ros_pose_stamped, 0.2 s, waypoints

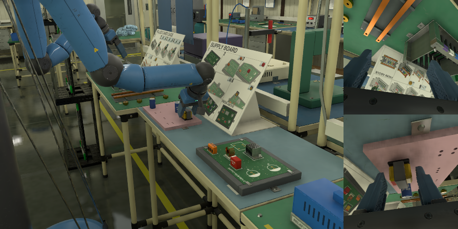R 549 -99 41, 4 61 -79, -100 7 -1, 50. L 430 364 214, 47 19 -86, -40 92 -1, 94. Camera -10 -1148 468, 40 85 -34, 90 -44 -4
right_pose: {position: {x: 0.5494, y: -0.0989, z: 0.0408}, orientation: {x: -0.647, y: 0.690, z: 0.220, w: 0.239}}
right_gripper: {position: 0.0499}
left_pose: {position: {x: 0.4298, y: 0.3637, z: 0.2139}, orientation: {x: -0.197, y: 0.945, z: 0.049, w: 0.258}}
left_gripper: {position: 0.0940}

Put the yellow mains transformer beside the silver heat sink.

right_pose: {position: {x: 0.5496, y: -0.0989, z: 0.0409}, orientation: {x: -0.647, y: 0.690, z: 0.220, w: 0.239}}
right_gripper: {position: 0.0099}
left_pose: {position: {x: 0.4300, y: 0.3637, z: 0.2138}, orientation: {x: -0.197, y: 0.945, z: 0.049, w: 0.258}}
